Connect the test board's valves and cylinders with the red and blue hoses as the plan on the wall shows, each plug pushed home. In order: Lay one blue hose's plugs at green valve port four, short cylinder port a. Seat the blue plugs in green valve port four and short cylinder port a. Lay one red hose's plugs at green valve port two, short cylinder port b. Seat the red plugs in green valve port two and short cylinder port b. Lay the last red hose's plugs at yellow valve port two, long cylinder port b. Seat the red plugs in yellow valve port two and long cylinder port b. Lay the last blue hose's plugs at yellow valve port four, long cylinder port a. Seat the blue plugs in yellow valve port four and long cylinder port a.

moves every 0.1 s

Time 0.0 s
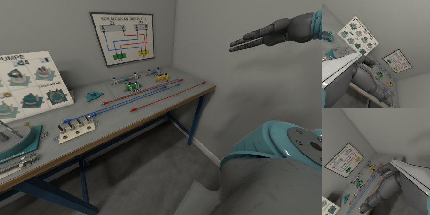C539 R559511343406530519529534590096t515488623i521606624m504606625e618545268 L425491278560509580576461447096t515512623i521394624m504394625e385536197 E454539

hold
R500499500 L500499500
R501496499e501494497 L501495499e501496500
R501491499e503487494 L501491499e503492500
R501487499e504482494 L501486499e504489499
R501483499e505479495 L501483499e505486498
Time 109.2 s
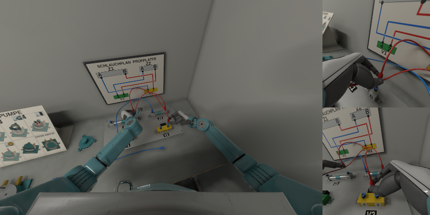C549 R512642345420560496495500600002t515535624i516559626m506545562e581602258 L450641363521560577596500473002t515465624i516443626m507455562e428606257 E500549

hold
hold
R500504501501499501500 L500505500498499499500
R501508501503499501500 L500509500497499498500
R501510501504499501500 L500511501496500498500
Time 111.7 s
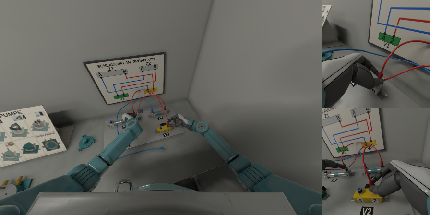C549 R512650345420559498494495600001t516535624i520557626m506545562e577603258 L450649364522564574596497474001t516465624i516442626m507455562e431606259 E500549

R500503501t502523491i500478490 L501503500t502479492i504524490
R500505501t503528488i501473487 L501504499t503473489i506529486
R500506500t503529488i502472486 L501506499t503473488
R500508499 L501507499i505530485
R500508498 L502507500
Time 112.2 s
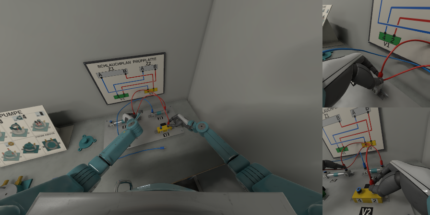C549 R513651346419559498494494600001t517535624i516557626m506545562e576604259 L450650364522564574597497474001t517464624i516442626m507455562e431606259 E500549

R500508498 L502508500
hold
hold
hold
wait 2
R500503498t500515495i502485494 L502502499t501486495i502516494
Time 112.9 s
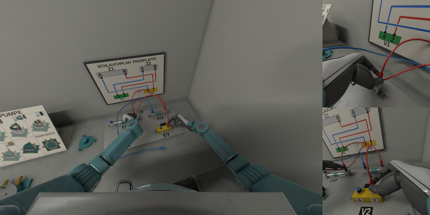C549 R513651346419559499494494600001t517535624i516557626m506545562e576604259 L450651364522564574597497474001t517464624i517442626m507455562e432606259 E500549

R499500498499499499500t500499500i500499500 L502500499498500500500t500501500i500501500e497499501
R499498499500498495500i500501500 L502498500495500501500i500499500
R498496499501496490500t500498500i500501500 L501496501491500502500t500502500i500499500
R497495499502495486500t500498500i500501500 L501495503488500504500t500502500i500499500
R497494500502494483500t501497500i500501500 L501494503486501505500t501503500i500499499
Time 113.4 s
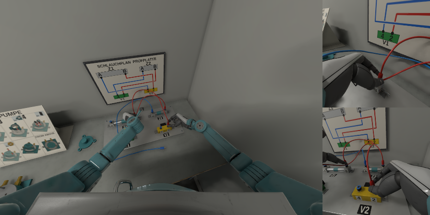C549 R512650345428569495488494599005t517533624i516561626m506545562e580602260 L450649364519573566597497475005t516467624i517439627m507455562e432604262 E500549

R496493501502493482500t500495500i500505499m500499504 L501494503484501505500t500505500i499495499m500501504
R496493501502494483500t499497500 L501493503484500505500t499503500i498495498
R497494500502494483500m500499508e500494512 L500494503484500505500i499497499m500501508
R497494501503494482500t498500500i499501500m500500505 L501494503485500505500m500500505
R497494501503494483500m500500504 L500494503485500505500i500501500m500500503
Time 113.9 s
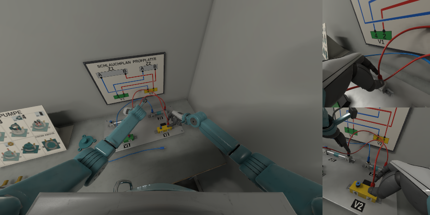C549 R511648345455589492475496597011t516529624i516566626m506544569e580599266 L451647364512590542597499474010t516470624i515435625m507456569e437599272 E500549

R496494500502494484500m500500502 L500495503486500504500m500500502
R497495500501495486500i500499500m500500502 L500496503488500503500m500500502
R497496500501496489500m500500502 L501496502490500503500
R498498500501497493500m500500502 Lm500500502
Rm500500502 Lm499500502
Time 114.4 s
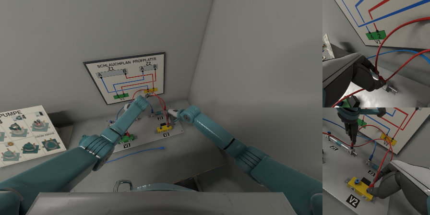C549 R511646345477597492467500594010t515529624i515565626m506544572e577597270 L451645365507597524597500474010t515471624i515435625m507456572e442593280 E500549

R500500500
Lm500500502
Rm500500501
Lm500500501
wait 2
R500501499t500505500i501494500 L499500501499501501500t500496500i500503500
R499501499 L499500502
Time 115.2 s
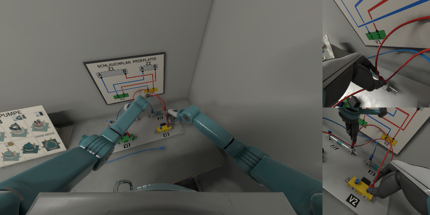C549 R511646345477597492467500594007t515531624i516562626m507544574e577597271 L450645365506597523596500474008t515469624i515437625m506457574e442593280 E500549

Rt500505500i501494500 Lt500496500i500503500
Rt500505500i500494500 Lt499496500i500504500
Rt500504500i500494500
Rt500502500i500499499 Lt499496500i500504500
R500501501t500506498i501492497m500500499 L499501500t500496500i500504500
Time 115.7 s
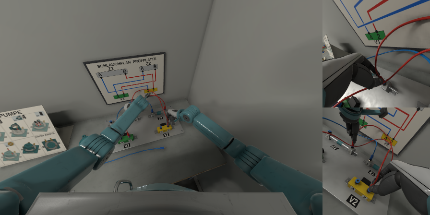C549 R510646345477597492467500594001t515535625i516558626m507544574e577597271 L450645365506597523596500474000t515464624i516441625m506457574e442592280 E500549

R500502501m500500498 Lt500501500i500504500
R501503501t500509498i501490498m500500497 L499503499t501494498i501506498m500500499
R501505500 L500505499m500500498
R502507500t500508498 L500507499t501491498i501506498
R502509499t500509497 L500508499t500492498m500500498
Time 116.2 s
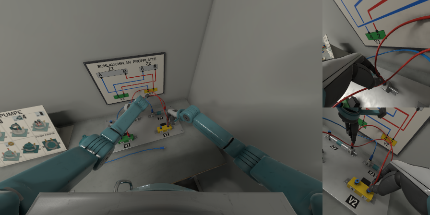C549 R510646346476597492467499594000t515536625i516556626m507544571e576597271 L450645365506597524596500474000t515463624i516442625m506456573e442592281 E500549

Ri502490497
R501509499 Li501508498
hold
hold
hold
R502509499 L501508498
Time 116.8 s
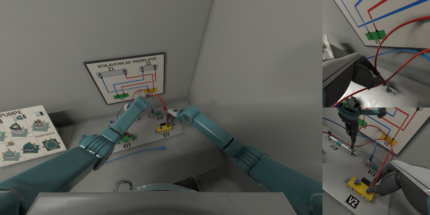C549 R510646346476597493467499594000t515536624i517556626m507544571e576597271 L450645365506597524596501473000t516463624i516442626m506456572e442593281 E500549

R502510499 L501509498
R503513499 L501512497
R503516498 L501515497
R503518497 L501517496
R503520497 L501519496
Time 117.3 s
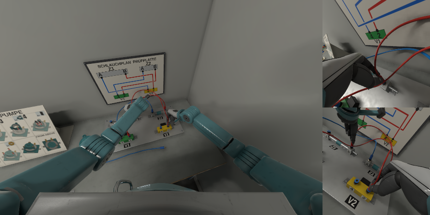C548 R511647347476597493467498594000t516536624i517556627m507544571e576597272 L450646366506597525596501474000t516463624i516441626m506456572e442593281 E500549

R503520497
R502515498498501499500 L501517497
R502510499 L501511498
R501505500 L500506499
R501505500 L500506499
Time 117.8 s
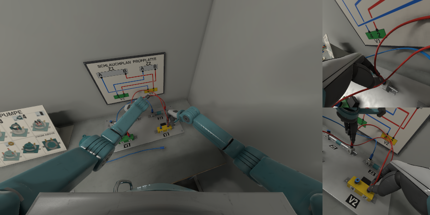C549 R511647346476597492467499595000t516536624i517555626m507544571e576597271 L450646365506597525596501474000t516463624i516441626m506456572e442593280 E500549

R502505499
hold
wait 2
L501504499t500497499i501504499
L501502500t499500500i500501500
Lt500501500i500499500
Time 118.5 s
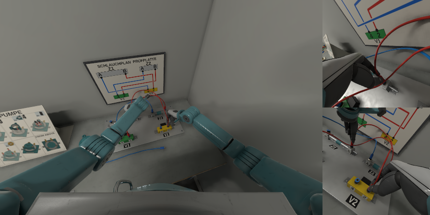C549 R511647346476597492467499595000t516536624i517555626m507544571e576597271 L450646365506597524596501474000t516463624i516441626m506456572e442593280 E500549

Lt500502500i500498500
Lt500503500i499498500
L500502500t500503500i499497500
L500498500t500506500i499495499m500500501
L500495501m500500502
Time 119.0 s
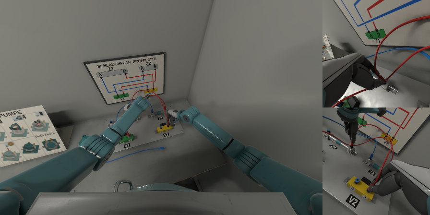C549 R511647346476597492467499595000t516536624i517555626m507544571e576597270 L451646364506597523596500474007t516468624i515437626m506456572e442593280 E500549

L500496501
Li500499500
L500500501m500500501
Li500501500
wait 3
L498499494e492504495
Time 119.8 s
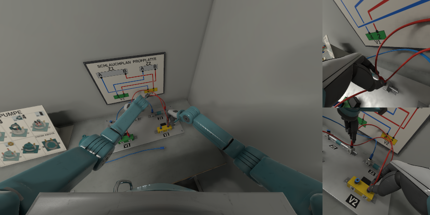C549 R511647346476597492467499595000t516536624i517555626m507544571e576597270 L450645365506597523596500474010t516471624i515436625m506456574e442593280 E500549

L495498488
L491500486
L488501490
L485503496
L484506501
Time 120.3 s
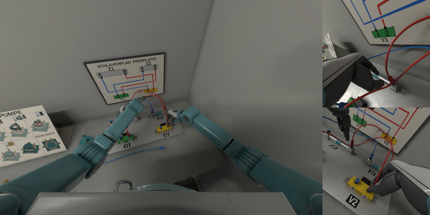C549 R511648346476597492467499595000t516536624i517555626m507544571e576597270 L445645359506597523596500474010t516471624i515436625m506456574e436597275 E500549

L488510502
L495514501
L499514501
L501512500
L506507499
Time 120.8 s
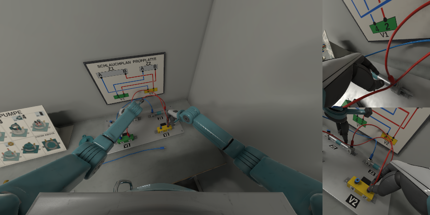C549 R511648346476597492467499595000t516536624i517555626m507544571e576597270 L442651360506597523596500474010t516471624i515436625m506456574e435597275 E500549

L512503497
L516499497
L516497497t499500500
L513493500
L509489505t498503501
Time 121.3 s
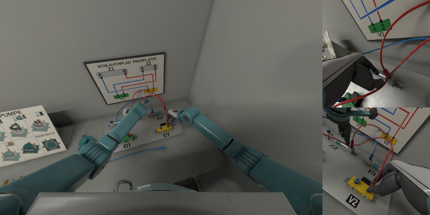C549 R511648346476597492467500595000t516536624i517555626m507544571e576597270 L449650359506597523596500474007t516468624i515436625m506456574e439597275 E500549

L506487510t498504501
L504488513t499505501
L503491513
L501495511t501500500
L500498506
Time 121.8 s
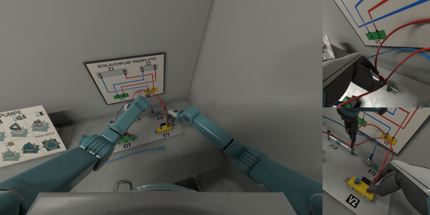C549 R511648346476597492467499595000t516536624i517555626m507544571e576597270 L451645365506597523596500474011t515472625i515436625m506456574e442593280 E500549

hold
hold
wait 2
L496500494
L491500488
L487504488e484510489
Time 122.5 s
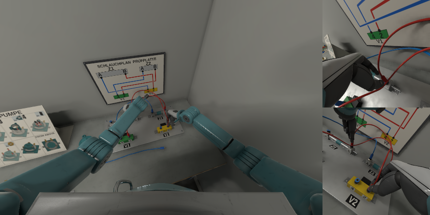C549 R510648346476597492467499595000t516536624i517555626m507544571e576597270 L449645362506597523596500474010t515471624i515436625m506456574e440595278 E500549

L486508493e486506493
L491514497
L497517500
L503513501
L507508503
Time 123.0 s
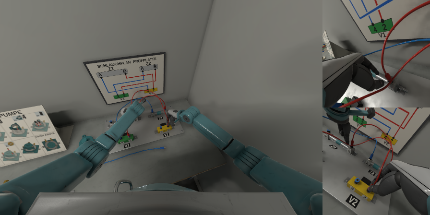C549 R511647346476597492467499595000t516536624i517555626m507544571e576597270 L445651360506597523596500474010t515471624i515436625m506456574e437596276 E500549

L510505504
L511503506
L510501509
L508500510
L505499508
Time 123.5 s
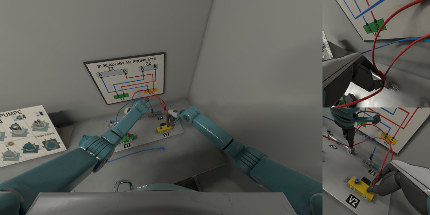C549 R511647346476597492467499595000t516536624i517555626m507544571e576597271 L450652364506597523596500474009t513470624i515436625m506456574e442593280 E500549

L503498505t503501500
L500495502
L500492501t501500500
L499490501
L500489501
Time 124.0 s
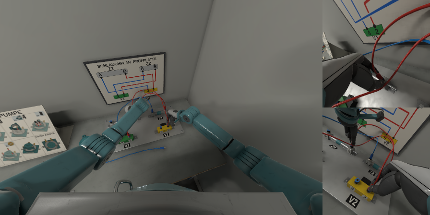C549 R511647346476597492467499595000t516536624i517555626m507544571e576597270 L451649365506597523596500473010t516471624i515436625m506456574e443592280 E500549

L500489500t499500500
L500490500
L500494500
hold
hold
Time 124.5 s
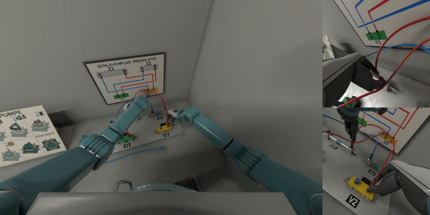C549 R511647346476597492467499595000t516536624i517555626m507544571e576597270 L450645365506597523596500474009t515470624i515436625m506456574e442593280 E500549

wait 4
L501500501
hold
hold
hold
L499502501t500496500i500504500
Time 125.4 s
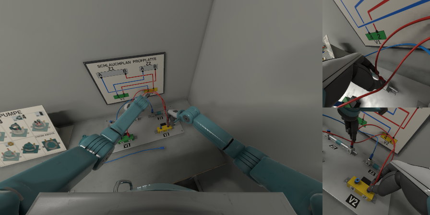C549 R511647346476597492467499595000t516536624i517555626m507544571e576597270 L451645365506597523596500474009t515470624i515436625m506456574e442592280 E500549

L499502501501500500500
Lt500496500i500504500
Lt500496500i500505500
Lt500496500
L500501500i501505500
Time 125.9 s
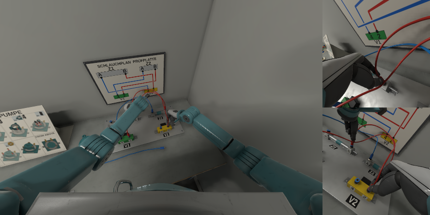C549 R511647346476597492467499595000t516536624i517555626m507544571e576597270 L450645365506597524596500474000t515464624i516442625m506456574e442593280 E500549

Lt500496500i501505500
L500502501t500501500i500501500
L500504500t501493498i501507497m500500499
L500505500t501492498i501508497m500500498
L500507500
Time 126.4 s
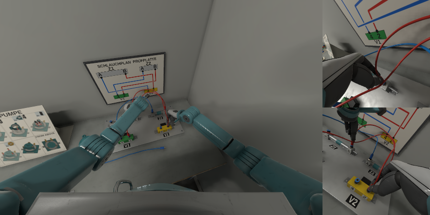C549 R511647346476597492467499595000t516536624i517555626m507544571e576597271 L450646365506597525596501473000t515463624i516444625m506456573e442593280 E500549

L500508499m500500498
hold
Lt500493498
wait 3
L499508498
L499509498
L499512497
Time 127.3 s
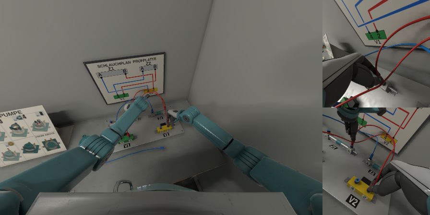C549 R510647346476597492467499595000t516536624i517555626m507544571e576597271 L450646365506597525596501473000t516462624i516444625m506456572e442593280 E500549

L499515496
L499516496
L499517496
L498518496
L498516497
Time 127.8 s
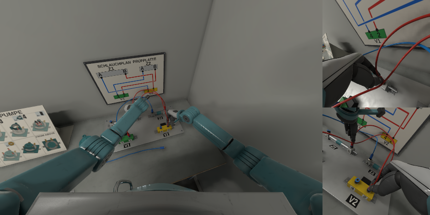C548 R510647346476597493467499595000t516536624i517556627m507544571e576597271 L450647365506596526596501473000t516463624i516444625m506456572e441593280 E500549

L498511498
L499507499
L499506499
hold
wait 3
Rt500507498i501492497 Lt500494498i501505498
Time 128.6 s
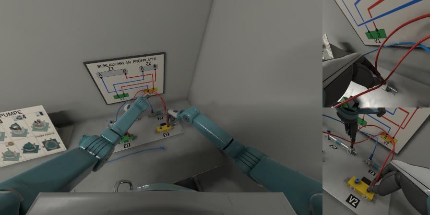C549 R511647346476597492467499595000t516536624i517556627m507544571e576597271 L450646365506597525596501473000t516463625i516445625m506456571e442593280 E500549

Rt500501499i500499498m500500501 Lt500499499i500499499m500500501
Rt500495500i499506499m500500503 Lt499506500i499493500m500500502
Rt499493500i498509499 Lt499507500i499491500
R501504500t499493500i498509499 L499505499t499508500i499491501m500500502
Rt499495500i499507500 Lt499505500
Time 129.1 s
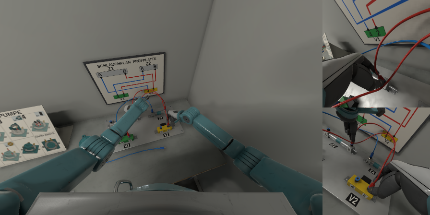C549 R511649345476597492467500595010t515529624i515564625m507544574e576597270 L450648364506597524596500474010t515471624i515436625m506456574e442593279 E500549

Rt500498500i500502500 Lt500502500i500498500
hold
Rt500501500i500498500 Lt500499500
Rt500501500
R502498500 L500493499
R505494501 L499480497
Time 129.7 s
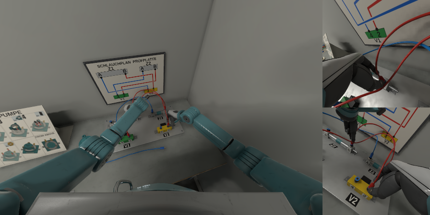C549 R511648345476597492467500595011t515529624i515565625m507544574e576597270 L450646364506597524596500474011t515471624i516435625m506456574e442593279 E500549

R509489502500500498500 L495467494499501499500e485502498
R513487501501500495500 L490457492498503499500
R516488498502501491500 L483455489497505499500
R517491495502501487500 L475459485495508499500
R517495492503502484500 L469469483494510499500
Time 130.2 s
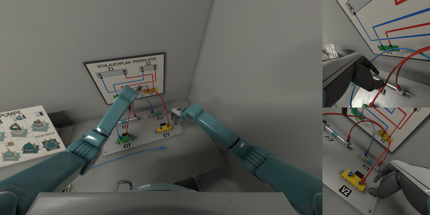C549 R520642345492600495469502595011t515529624i515565625m507544574e581595270 L441624358510598518593497464011t515471624i516435625m506456574e430595277 E500549

R515499490503502482500 L466481483494511498500
R513503488503502481500 L466491484493512498500
R511506488504502481500 L466498485493512498500e465498487
R510508487504502481500 L467503486493512498500
R509509487503502481500 L466507486494512498500
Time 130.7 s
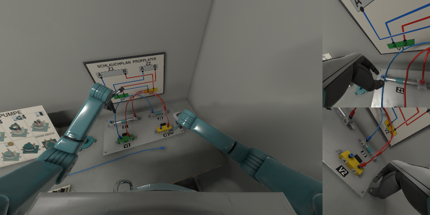C549 R528645338526597501474506596010t515529624i515565625m507544574e580597269 L423621349516599503583488445011t515471624i516435625m506456574e412595270 E500549

R508510487503502481500 L467511486494511499500
R508512487503501481500 L467513487494511499500
R507513488503501482500 L469514488494511498500
R506512489503502483500e489503501 L472514489494510498500
R505510490503502486500 L476513490495508499500
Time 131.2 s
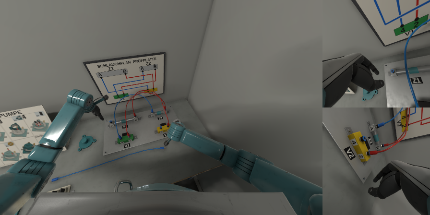C549 R533650332556583505480508598010t515529624i515565625m507544574e574599269 L407628342518598489570480432011t515471624i516435625m506456574e399593261 E500549

R505508492502501489500 L480510493496507499500
R503506495501501493500 L487507495498505499500
L495503498
R500501499500500499500
hold
R500500500
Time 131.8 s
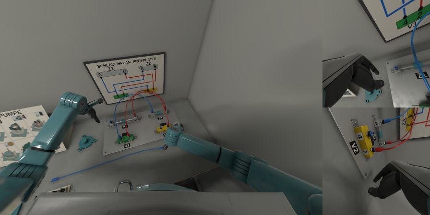C549 R534652330563577506481508598010t515529624i515565625m507544574e571600268 L403631340518597486566477428011t515471624i516435625m506456574e395592258 E500549

B499503499
B495512495
B491524490
B486536485
L496501499 B483546482
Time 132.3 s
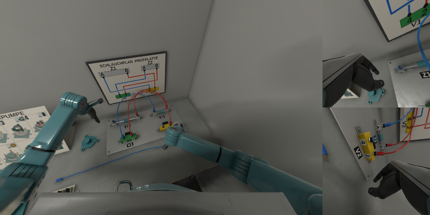C549 R534652330563578506481508598010t515529624i515565625m507544574e571600268 L402630340518597486566477429011t515471624i516435625m506456574e395592258 E500549

B481553479
B480557477
B480557477
B481553479
B483547481
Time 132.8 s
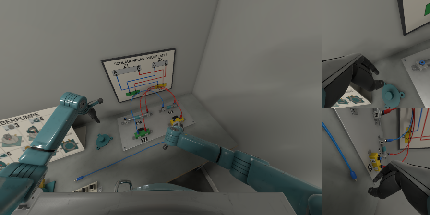C549 R534652330563577506481508598010t515529624i515565625m507544574e569600267 L403631340518597486566477429011t515471624i516435625m506456574e393592258 E500549

B486538484
B490527489
B495515494
hold
hold
